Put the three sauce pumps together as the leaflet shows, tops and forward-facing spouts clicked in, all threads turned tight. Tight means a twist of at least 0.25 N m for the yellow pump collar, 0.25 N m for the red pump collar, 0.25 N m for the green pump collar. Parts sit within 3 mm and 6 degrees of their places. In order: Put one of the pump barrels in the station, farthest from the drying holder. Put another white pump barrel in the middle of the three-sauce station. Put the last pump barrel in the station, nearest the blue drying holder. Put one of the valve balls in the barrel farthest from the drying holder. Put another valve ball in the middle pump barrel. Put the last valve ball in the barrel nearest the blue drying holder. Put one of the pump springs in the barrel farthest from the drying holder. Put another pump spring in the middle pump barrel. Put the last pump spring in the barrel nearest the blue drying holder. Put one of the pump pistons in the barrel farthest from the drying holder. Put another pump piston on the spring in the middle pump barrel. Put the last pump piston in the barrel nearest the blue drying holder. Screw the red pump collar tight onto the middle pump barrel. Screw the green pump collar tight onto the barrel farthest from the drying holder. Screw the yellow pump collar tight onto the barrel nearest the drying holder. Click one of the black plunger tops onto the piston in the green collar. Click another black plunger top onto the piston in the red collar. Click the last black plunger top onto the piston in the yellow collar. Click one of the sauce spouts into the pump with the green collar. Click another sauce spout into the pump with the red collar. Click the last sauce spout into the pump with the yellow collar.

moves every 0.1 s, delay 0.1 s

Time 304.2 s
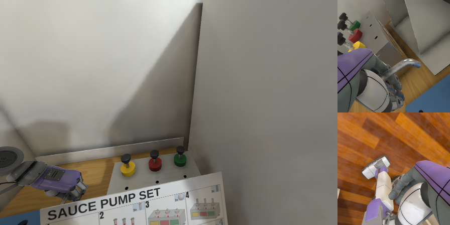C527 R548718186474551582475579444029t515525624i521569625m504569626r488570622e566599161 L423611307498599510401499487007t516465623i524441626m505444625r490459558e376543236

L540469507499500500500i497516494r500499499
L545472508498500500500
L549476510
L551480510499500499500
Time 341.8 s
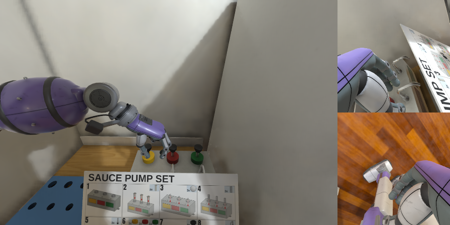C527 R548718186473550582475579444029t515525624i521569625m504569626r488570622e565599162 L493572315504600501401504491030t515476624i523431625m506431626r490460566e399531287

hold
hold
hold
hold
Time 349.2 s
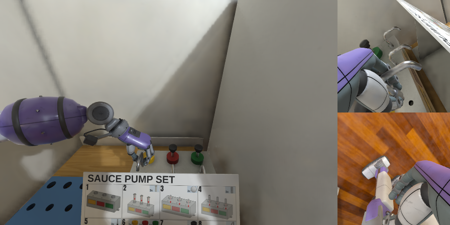C527 R548717186474551582475579444029t515525624i521569625m504569626r488570622e566598161 L480590324500600500400500496008t515465624i524441625m506442625r490457556e396534283

L502499500
hold
hold
L499503500500500499500
L498507501500501499500
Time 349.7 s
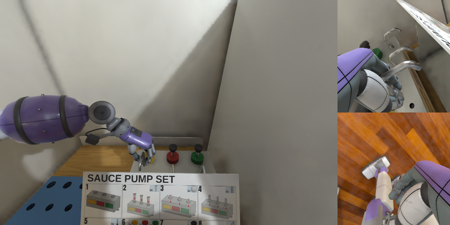C527 R548717186474551582475579444029t515525624i521569625m504569626r488570622e566598161 L481590324500600500400500496008t515465624i524441625m506442625r490457556e396534284

L498514501500502498500
L498518501500502498500
L498519500500501498500
L499517500
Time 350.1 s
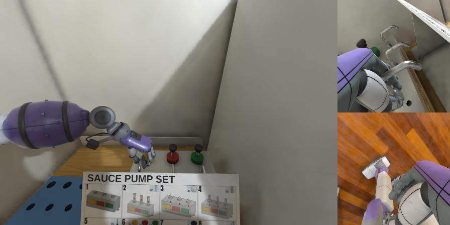C527 R548717186474551582475579444029t515525624i521569625m504569626r488570622e566598161 L480595324502600500400502498008t515465624i524441625m506442625r490457556e396536284

L500512500
L500507500
L500503500
hold
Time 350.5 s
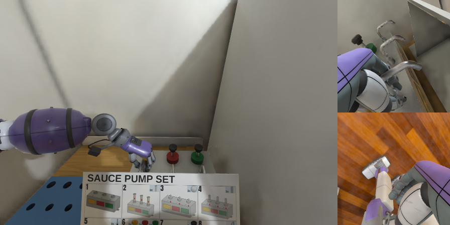C527 R548717186474551582475579444029t515525624i521569625m504569626r488570622e566598161 L480600324503600500400503498008t515465624i524441625m506442625r490457556e396538284

hold
hold
L500501500
L500503500
L500504500
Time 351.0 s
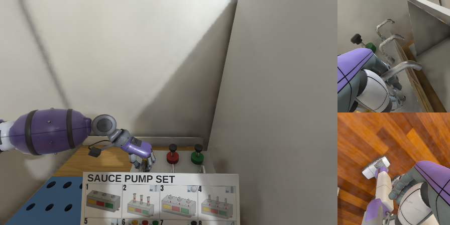C527 R548717186474551582475579444029t515525624i521569625m504569626r488570622e566598161 L480601324503600500400503498008t515465624i524441625m506442625r490457556e396539284

L500504500
L500504500
L500500500
hold
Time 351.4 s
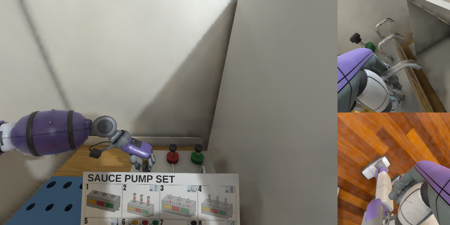C527 R548717186474551582475579444029t515525624i521569625m504569626r488570622e566598161 L480602324503600500400503498008t515465624i524441625m506442625r490457556e396539284

hold
hold
hold
hold
L500498500t501478491i498514494
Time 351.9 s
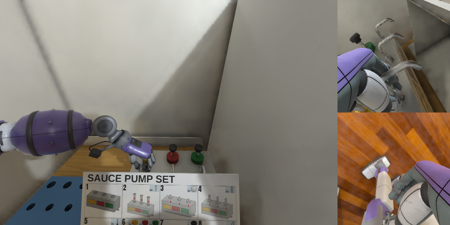C527 R548717186474551582475579444029t515525624i521569625m504569626r488570622e566598161 L480601324503600500400503498008t515465624i524441625m506442625r490457556e396539284

L500496500
L500495500
L500496500
hold
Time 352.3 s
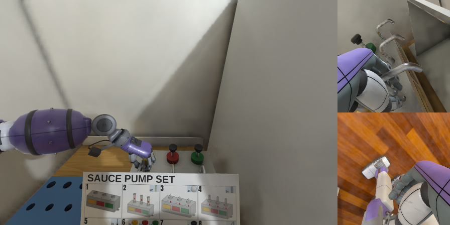C527 R548717186474551582475579444029t515525624i521569625m504569626r488570622e566598161 L480600324503600500400503498008t514465624i525442625m506442625r490457556e396539284

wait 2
L500500500500501500500
L502501500
L502503500
L501504500
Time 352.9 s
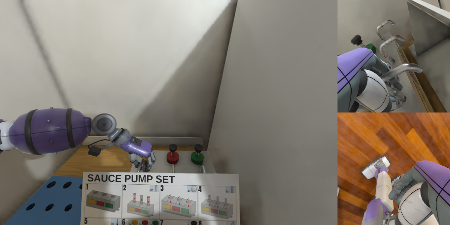C527 R548717186474551582475579444029t515525624i521569625m504569626r488570622e566598161 L480600324503600500400503499008t514465624i525442625m506442625r490457556e396539284

L500504500
L500504500t503478491
L501505500
L501505500
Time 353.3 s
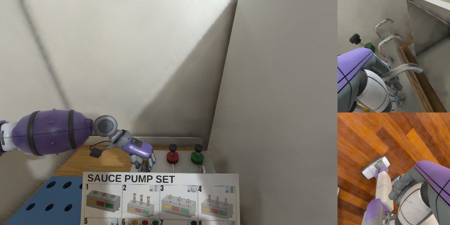C527 R548717186474551582475579444029t515525624i521569625m504569626r488570622e566598161 L481602324503600500400503499008t514465624i525442625m506442625r490457556e396539284

L500504500
L500504500
L500503500
hold
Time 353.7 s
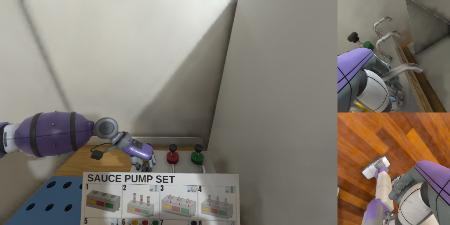C527 R548717186474551582475579444029t515525624i521569625m504569626r488570622e566598161 L481604324503600500400503499008t514465624i525442625m506442625r490457556e397540285

Lt504478491
hold
hold
L499502499t503481493i496512495m500511495
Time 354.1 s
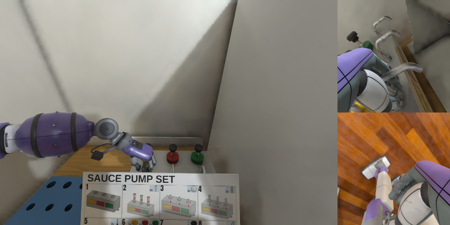C527 R548717186474551582475579444029t515525624i521569625m504569626r488570622e566598161 L481604324503600500400503499008t515465624i525441625m506442625r490457556e397540285

L499503499t503485495i497510496m500508496
L500504500
L500503500t502484494i498512496m500509496
L500503499t502481493i497513495m500509496
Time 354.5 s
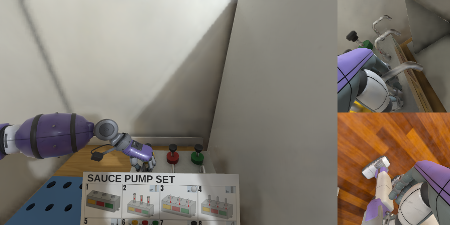C527 R548717186474551582475579444029t515525624i521569625m504569626r488570622e566598161 L481605324503600500400503499009t516465624i524441625m506442625r490457556e397541285

Lt502478491i497514494m500510495
Lt502477491m499511495
hold
hold
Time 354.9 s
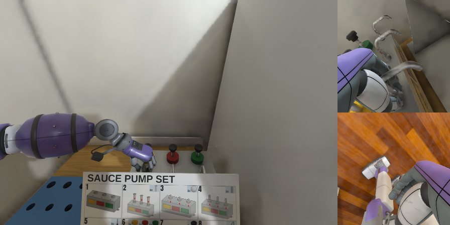C527 R548717186474551582475579444029t515525624i521569625m504569626r488570622e566598161 L481605324504600500400504499008t516465624i524441625m506443625r490457556e397541285

L499504500
L499506500
L500507500
L500507500
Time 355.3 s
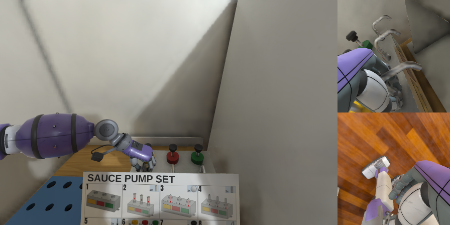C527 R548717186474550582475579444029t515525624i521569625m504569626r488570622e566598161 L481605324504600500400504499008t515465624i523441625m505443624r490457556e397541285

L499508500
L499509500
hold
L500509499
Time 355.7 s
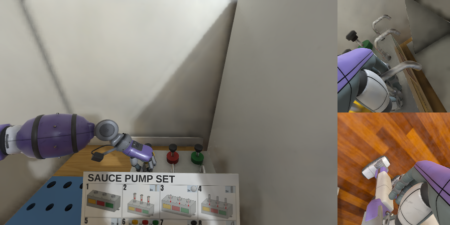C527 R548717186474550582475579444029t515525624i521569625m504569626r488570622e566598161 L481605324504600500400504499008t515465624i524441625m505443625r490457556e397541285

Lt503476490i498512496
hold
Lt502482493i498509497m500508496
L500505499t500494498i499503499m500503499
L500502499t500501500i499500500m500499500
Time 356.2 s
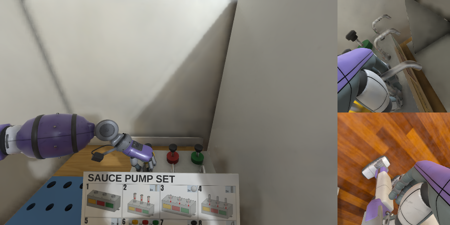C527 R548717186474550582475579444029t515525624i521569625m504569626r488570622e566598161 L481605324503600501400503498008t515465623i524441625m505443625r490457556e397541285

L500500500t500502500i500499500
Lt500502500i500498500m500498500
L500500500t500502500i500498500m500498500
L500498499t500505500i500494499m500492500r500501502
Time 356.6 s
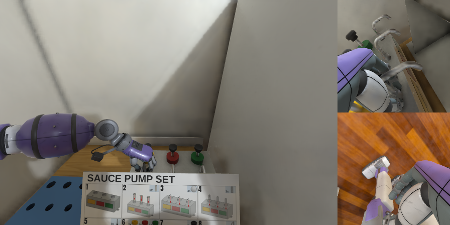C527 R548717186474551582475579444029t515525624i521569625m504569626r488570622e566598161 L481605324503600500400503499013t515467623i524438625m505441625r490457556e397541285

L500494499t500508501i500492500m501489500r500501505
L500489500i500494500r500501506
L500479500t500503501i500498501m501497501r500501505
L500469501t500501500r500501505e497487497
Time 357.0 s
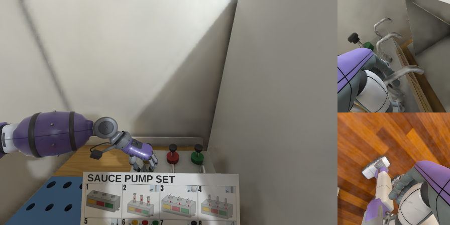C527 R548717186474551582475579444029t515525624i521569625m504569626r488570622e566598161 L481602324503600500400503499029t515475624i524431625m506430625r490458561e396540284

L500458501m500501500r500501504e498484497
L499452500e499484497
L498448498e497484496
L495450495r500500501e496486493
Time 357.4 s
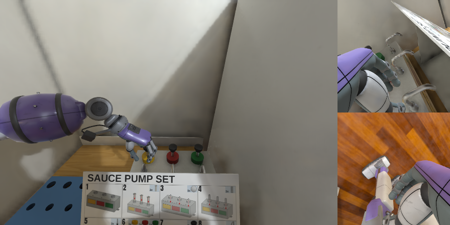C527 R548717186474550582475579444029t515525624i521569625m504569626r488570622e566598161 L480584324503600500400503499029t515475624i524432626m506431625r490460565e396535283

L491458491e494488490
L487463488
L486474487
L488481489
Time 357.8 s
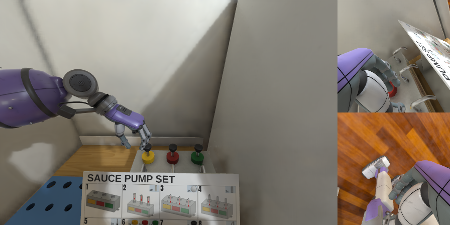C527 R548717186474550582475579444029t515525624i521569625m504569626r488570622e566598161 L476566320503600501400503499029t515475624i524432626m506431625r490460566e393529279

L492489492
L495493495
L497497498
L499499499
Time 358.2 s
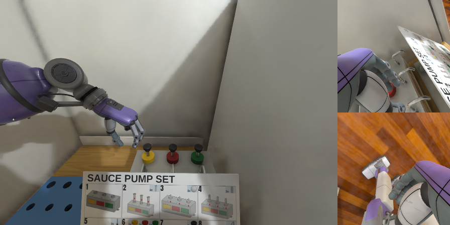C527 R548717186474551582475579444029t515525624i521569625m504569626r488570622e566598161 L473562317503600500400503499029t515475624i524432626m506431625r490460566e390529275

hold
hold
hold
hold
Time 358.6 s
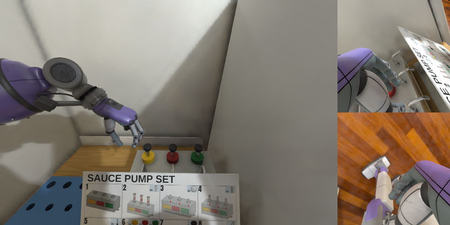C527 R548717186474551582475579444029t515525624i521569625m504569626r488570622e566598161 L473562317503600500400503499029t515475624i524432626m506431625r490460566e390529275

hold
hold
hold
hold
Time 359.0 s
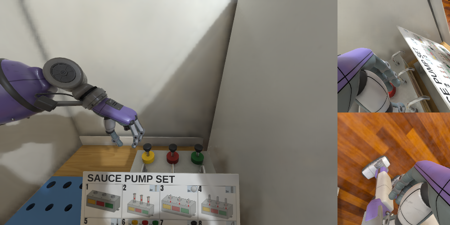C527 R548717186474551582475579444029t515525624i521569625m504569626r488570622e566598161 L473562317503600500400503499029t515475624i524432626m506431625r490460566e390529275

done
